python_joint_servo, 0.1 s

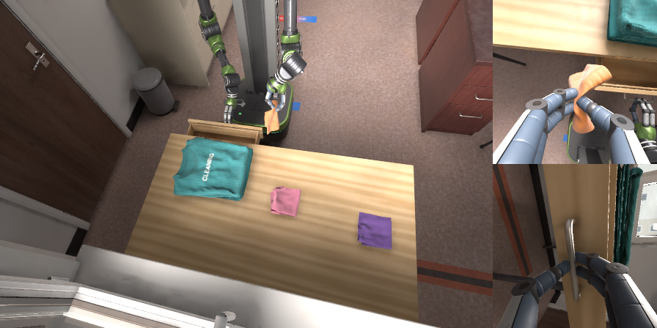R joints -33 -10 90 -22 -52 42, 530 -55 706, 96 1 -27, 27 0 96, 3, tips 0 -14 144, 12 7 146, -12 7 146. L joints 11 17 114 48 -115 100, 566 236 942, 27 0 -96, 0 -100 0, 0, tips 0 11 145, 12 -4 147, -12 -4 147. Torso joints 568. Base. Camera 1382 398 2022, -41 -20 -89, -22 97 -11
right.servo_j([-0.575, -0.180, 1.571, -0.392, -0.905, 0.735])
right.gripper.move(0.003)
right.move_thumb(0.000, -0.014, 0.144)
right.move_index(0.012, 0.007, 0.146)
right.move_middle(-0.012, 0.007, 0.146)
left.servo_j([0.198, 0.297, 1.989, 0.830, -2.003, 1.747])
left.gripper.move(0.000)
left.move_thumb(0.000, 0.011, 0.145)
left.move_index(0.012, -0.004, 0.147)
left.move_middle(-0.012, -0.004, 0.147)
torso.move(0.568)
base.move(0.000, 0.000, 0.000)

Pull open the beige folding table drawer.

right.servo_j([-0.609, -0.204, 1.597, -0.419, -0.929, 0.781])
right.gripper.move(0.000)
right.move_thumb(0.000, 0.014, 0.128)
right.move_index(0.012, -0.015, 0.134)
right.move_middle(-0.012, -0.016, 0.133)
left.servo_j([0.198, 0.295, 1.992, 0.831, -2.004, 1.748])
left.move_thumb(0.000, -0.006, 0.137)
left.move_index(0.012, 0.010, 0.139)
left.move_middle(-0.012, 0.010, 0.140)
